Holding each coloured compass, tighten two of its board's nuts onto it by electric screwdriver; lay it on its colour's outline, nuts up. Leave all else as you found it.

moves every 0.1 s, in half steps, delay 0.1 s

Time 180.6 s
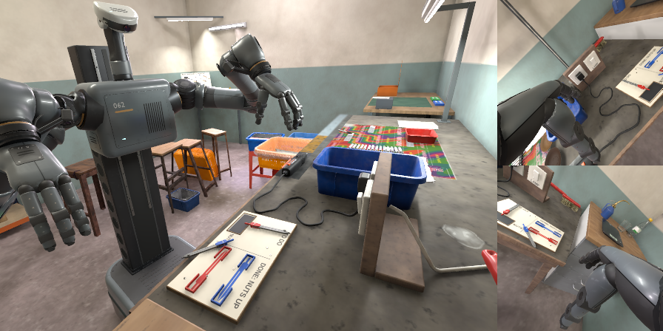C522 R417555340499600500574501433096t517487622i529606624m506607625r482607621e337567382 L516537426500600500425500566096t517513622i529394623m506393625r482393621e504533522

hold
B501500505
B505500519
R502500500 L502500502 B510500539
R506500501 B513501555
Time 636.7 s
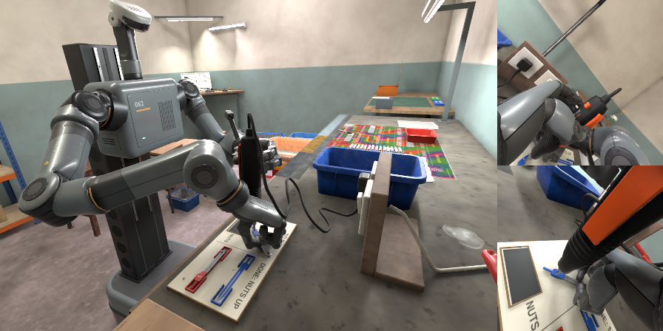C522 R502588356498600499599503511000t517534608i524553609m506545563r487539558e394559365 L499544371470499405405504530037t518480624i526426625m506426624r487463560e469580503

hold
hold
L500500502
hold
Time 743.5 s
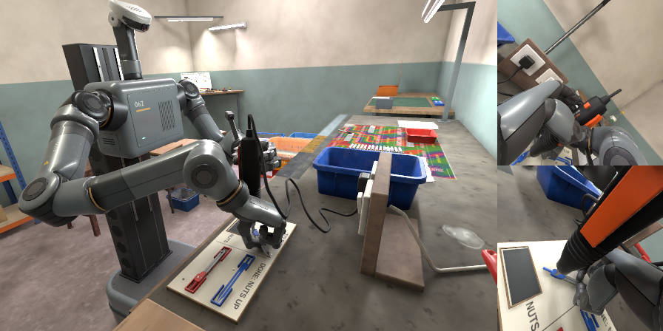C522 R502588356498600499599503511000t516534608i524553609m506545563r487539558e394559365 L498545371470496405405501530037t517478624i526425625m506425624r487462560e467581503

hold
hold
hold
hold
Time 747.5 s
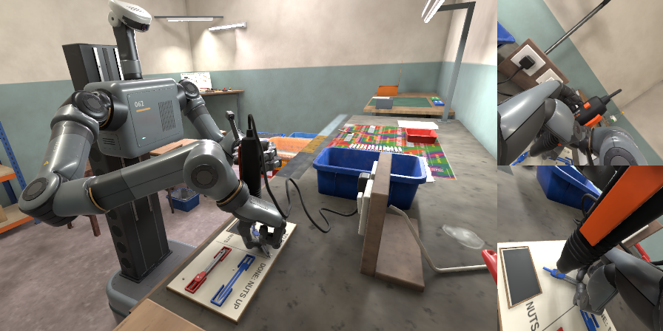C522 R502588356498600499599503511000t517534608i524553609m506545563r487539558e394559365 L498545372470496405405501530037t517478624i526425625m506425624r487462560e467581503

hold
hold
hold
hold
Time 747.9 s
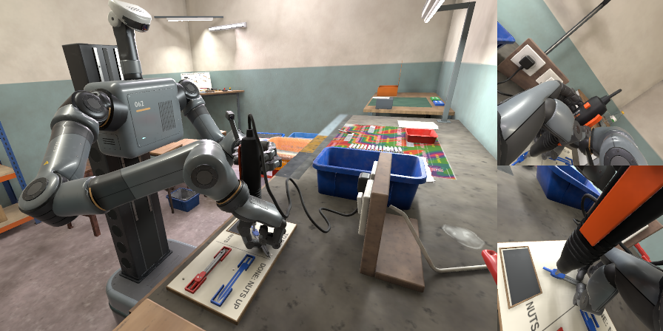C522 R502588356498600499599503511000t517534608i524553609m506545563r487539558e394559365 L498545372470496405405501530037t517478624i526425625m506425624r487462560e467581503

hold
hold
hold
hold
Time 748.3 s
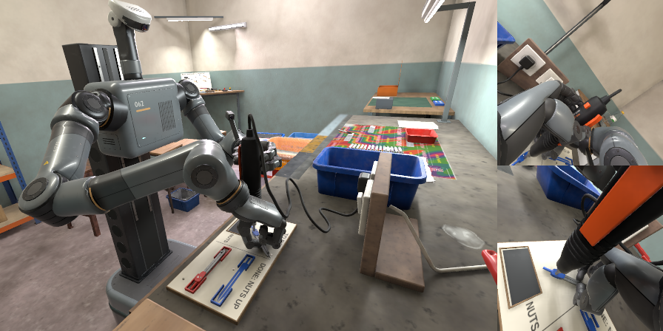C522 R502588356498600499599503511000t517534608i524553609m506545563r487539558e394559365 L498545372470496405405501530037t517478624i526425625m506425624r487462560e467581503

L500498500
hold
hold
hold
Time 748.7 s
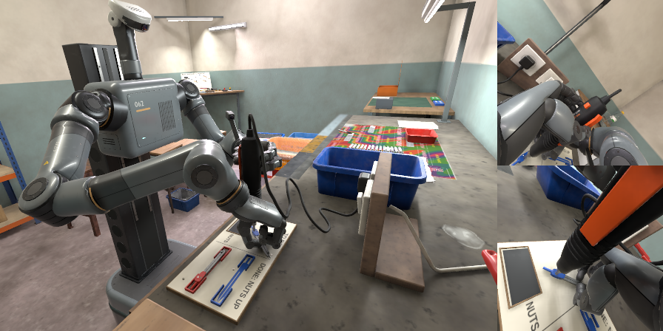C522 R502588356498600499599503511000t517534608i524553609m506545563r487539558e394559365 L498545372470496405405501530037t517478624i526425625m506425624r487462560e467581503

hold
hold
hold
hold
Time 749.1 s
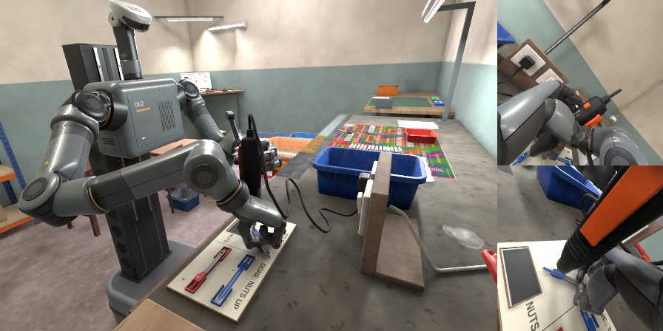C522 R502588356498600499599503511000t517534608i524553609m506545563r487539558e394559365 L498545372470496405405501530037t517478624i526425625m506425624r487462560e467581503

hold
hold
hold
hold
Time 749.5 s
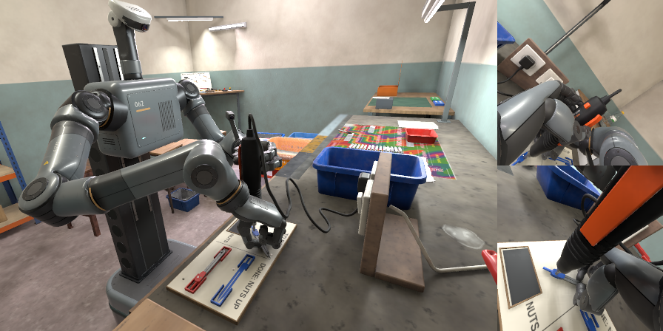C522 R502588356498600499599503511000t517534608i524553609m506545563r487539558e394559365 L498545372470496405405501530037t517478624i526425625m506425624r487462560e467581503

hold
hold
hold
hold
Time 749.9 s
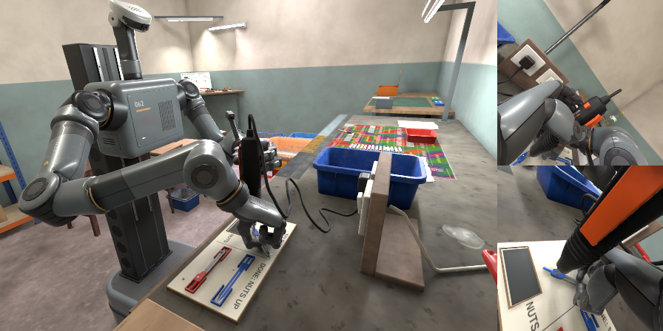C522 R502588356498600499599503511000t517534608i524553609m506545563r487539558e394559365 L498545372470496405405501530037t517478624i526425625m506425624r487462560e467581503

hold
hold
hold
L498498498
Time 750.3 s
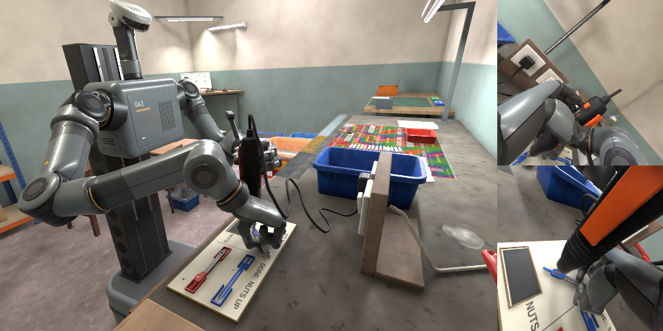C522 R502588356498600499599503511000t517534608i524553609m506545563r487539558e394559365 L498545372470496405405501530037t517478624i526425625m506425624r487462560e467581503

hold
hold
hold
hold
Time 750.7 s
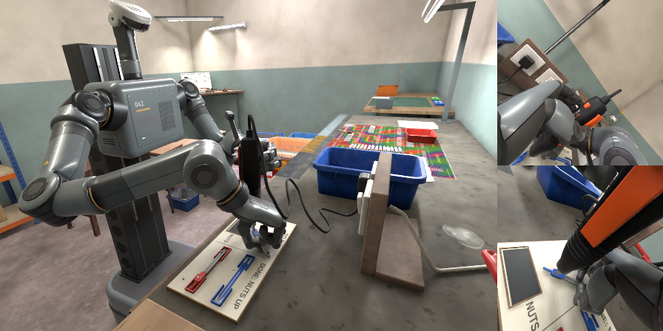C522 R502588356498600499599503511000t517534608i524553609m506545563r487539558e394559365 L498545371470496405405501530037t517478624i526425625m506425624r487462560e467581503

hold
hold
hold
hold
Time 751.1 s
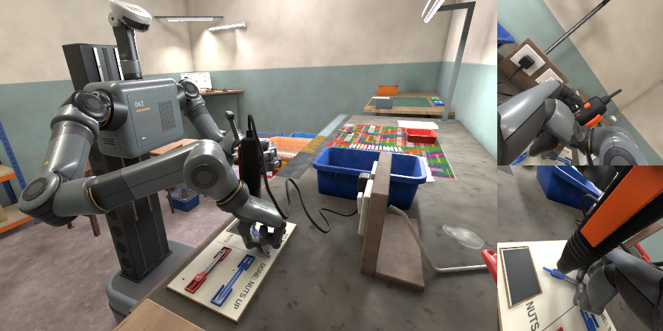C522 R502588356498600499599503511000t517534608i524553609m506545563r487539558e394559365 L498545371470496405405501530037t517478624i526425625m506425624r487462560e467581503

hold
hold
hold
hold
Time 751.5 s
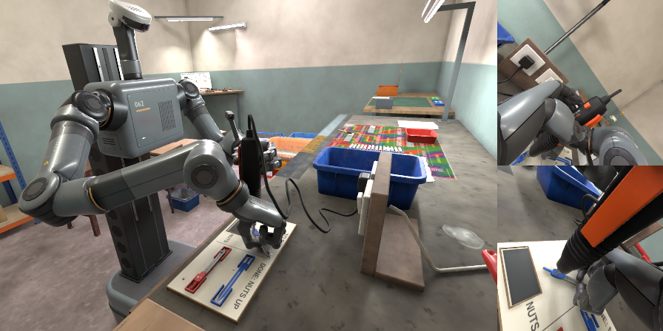C522 R502588356498600499599503511000t517534608i524553609m506545563r487539558e394559365 L498545371470496405405501530037t517478624i526425625m506425624r487462560e467581503

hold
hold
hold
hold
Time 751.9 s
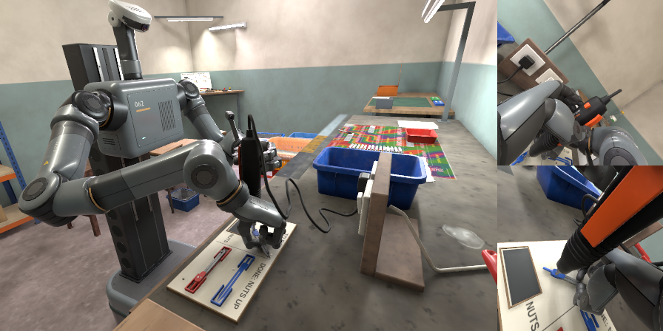C522 R502588356498600499599503511000t517534608i524553609m506545563r487539558e394559365 L498545371470496405405501530037t517478624i526425625m506425624r487462560e467581503

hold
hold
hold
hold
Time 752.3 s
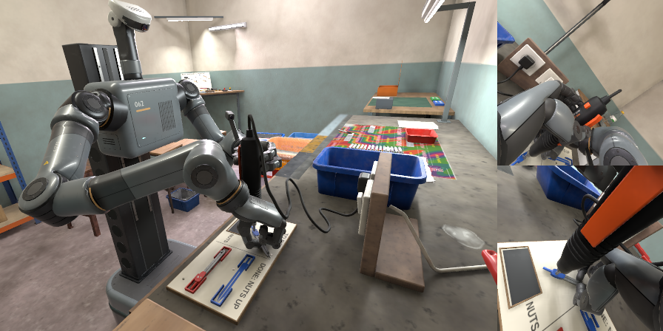C522 R502588356498600499599503511000t517534608i524553609m506545563r487539558e394559365 L498545371470496405405501530037t517478624i526425625m506425624r487462560e467581503

L500498500
L500498498
hold
hold
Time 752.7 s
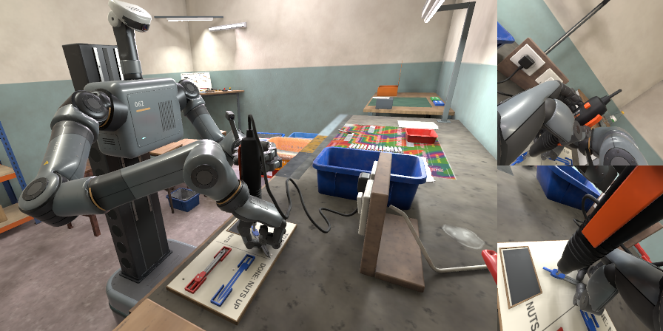C522 R502588356498600499599503511000t517534608i524553609m506545563r487539558e394559365 L498545371470496405405501530037t517478624i526425625m506425624r487462560e467581503

hold
hold
hold
hold
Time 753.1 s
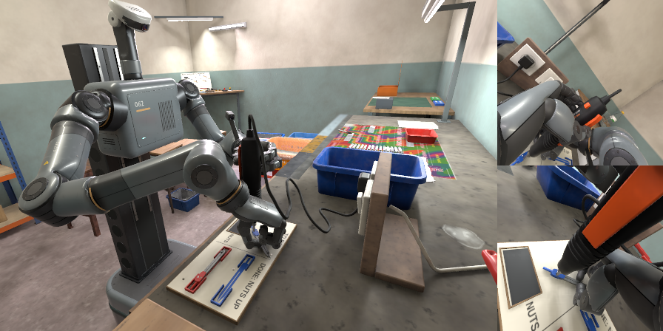C522 R502588356498600499599503511000t517534608i524553609m506545563r487539558e394559365 L498545371470496405405501530037t517478624i526425625m506425624r487462560e467581502

hold
hold
hold
hold
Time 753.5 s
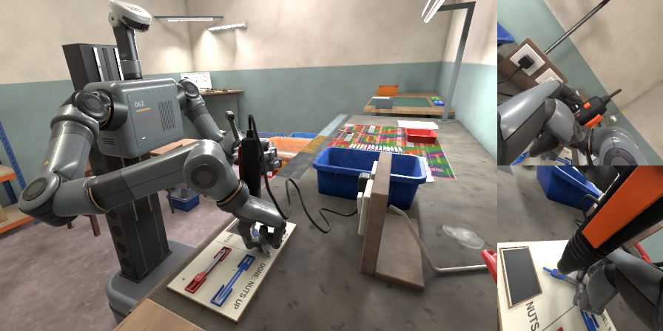C522 R502588356498600499599503511000t517534608i524553609m506545563r487539558e394559365 L498545371470496405405501530037t517478624i526425625m506425624r487462560e467581502

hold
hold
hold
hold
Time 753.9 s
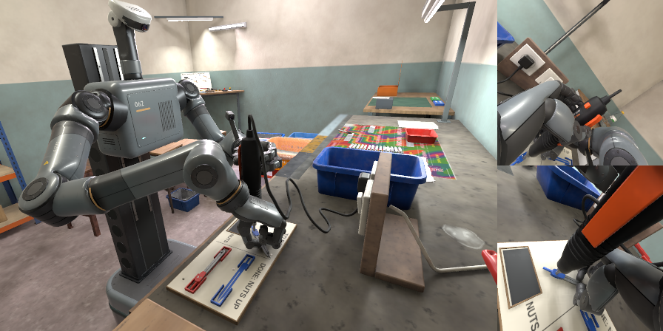C522 R502588356498600499599503511000t517534608i524553609m506545563r487539558e394559365 L498545371470496405405501530037t517478624i526425625m506425624r487462560e467581502

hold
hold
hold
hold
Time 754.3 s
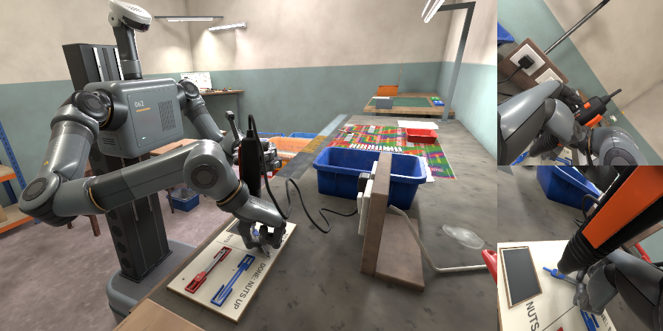C522 R502588356498600499599503511000t517534608i524553609m506545563r487539558e394559365 L498545371470496405405501530037t517478624i526425625m506425624r487462560e467581502

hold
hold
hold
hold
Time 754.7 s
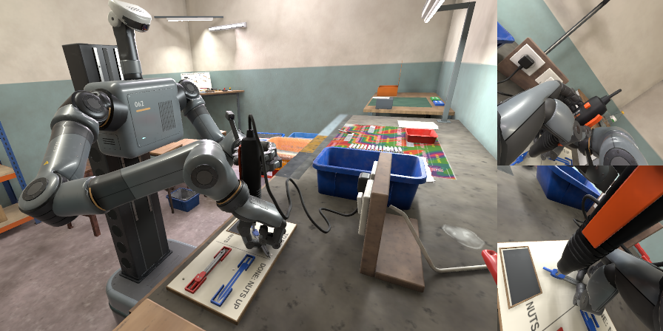C522 R502588356498600499599503511000t517534608i524553609m506545563r487539558e394559365 L498545371470496405405501530037t517478624i526425625m506425624r487462560e467581502

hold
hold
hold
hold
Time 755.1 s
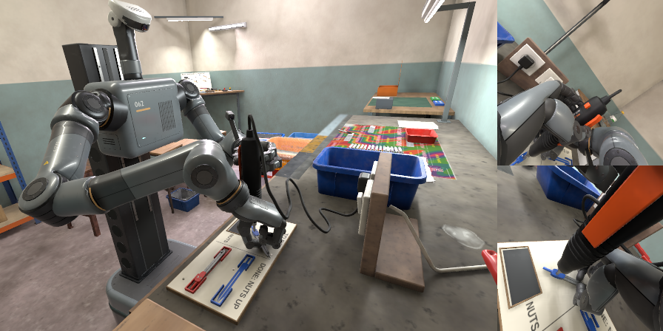C522 R502588356498600499599503511000t517534608i524553609m506545563r487539558e394559365 L498545371470496405405501530037t517478624i526425625m506425624r487462560e467581502

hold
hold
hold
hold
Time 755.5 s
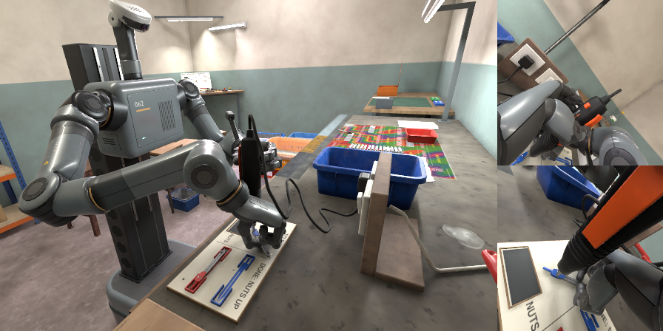C522 R502588356498600499599503511000t517534608i524553609m506545563r487539558e394559365 L498545371470496405405501530037t517478624i526425625m506425624r487462560e467581502

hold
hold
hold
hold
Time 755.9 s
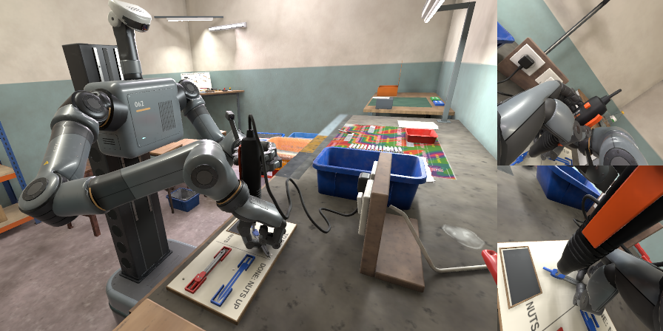C522 R502588356498600499599503511000t517534608i524553609m506545563r487539558e394559365 L498545371470496405405501530037t517478624i526425625m506425624r487462560e467581502

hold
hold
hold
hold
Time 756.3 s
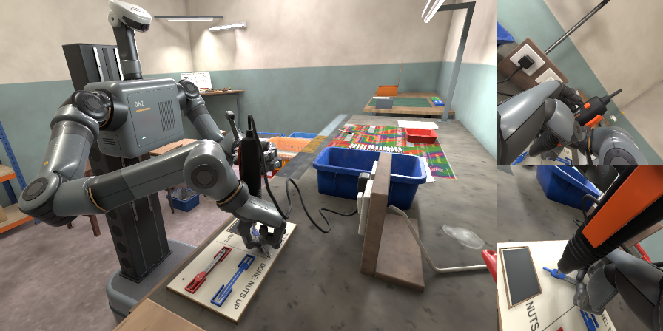C522 R502588356498600499599503511000t517534608i524553609m506545563r487539558e394559365 L498545371470496405405501530037t517478624i526425625m506425624r487462560e467581502

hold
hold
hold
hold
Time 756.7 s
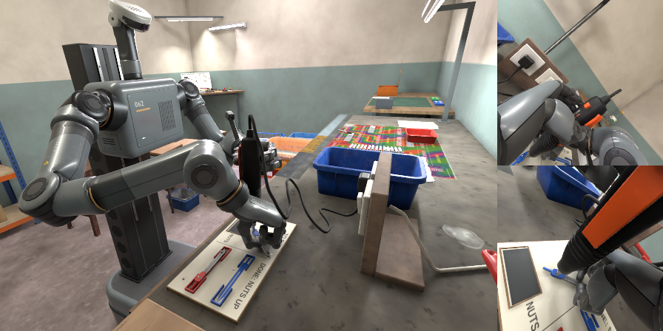C522 R502588356498600499599503511000t517534608i524553609m506545563r487539558e394559365 L498545371470496405405501530037t517478624i526425625m506425624r487462560e467581502

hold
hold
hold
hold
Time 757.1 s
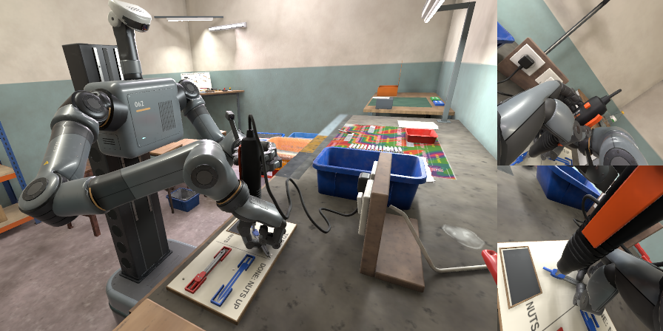C522 R502588356498600499599503511000t517534608i524553609m506545563r487539558e394559365 L498545371470496405405501530037t517478624i526425625m506425624r487462560e467581502

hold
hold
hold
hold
